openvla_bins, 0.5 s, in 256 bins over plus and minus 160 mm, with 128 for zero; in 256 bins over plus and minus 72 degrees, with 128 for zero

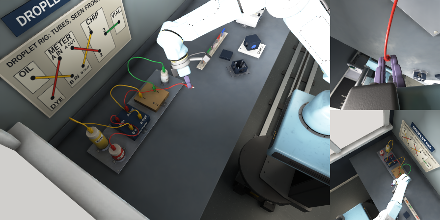R 93 -100 751, 37 73 57, -8 -59 81, 12. Camera 1545, -6 -52 -85

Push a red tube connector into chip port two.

66 134 97 117 88 165 1
